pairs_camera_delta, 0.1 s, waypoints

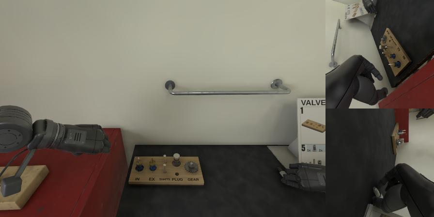R 448 254 526, -1 36 93, -100 -3 1, 9, tips 15 29 125, 16 64 126, 7 44 74, -10 40 66, -22 39 59. L -194 132 459, -2 44 90, -100 5 -5, 9, tips 15 -30 124, 15 -64 126, 7 -44 74, -10 -40 66, -21 -39 60. Base. Head 9 20. Camera 500, -2 -88 -48

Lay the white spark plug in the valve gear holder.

R: position x=+0 y=+0 z=-1 rotation rx=-0.5 ry=+0.4 rz=-0.4 grip=-3 thumb thumb_x=+0 thumb_y=+4 thumb_z=+0 index index_x=+0 index_y=-3 index_z=+0 middle middle_x=+0 middle_y=+0 middle_z=+0 ring ring_x=+0 ring_y=+0 ring_z=+0 little little_x=+0 little_y=+0 little_z=+0 | L: grip=-1 thumb thumb_x=+0 thumb_y=+0 thumb_z=+0 index index_x=+0 index_y=+0 index_z=-1 middle middle_x=+0 middle_y=+0 middle_z=+0 ring ring_x=+0 ring_y=+0 ring_z=+0 little little_x=+0 little_y=+0 little_z=+0 | base forward=+0 left=+0 turn_left=+0.0
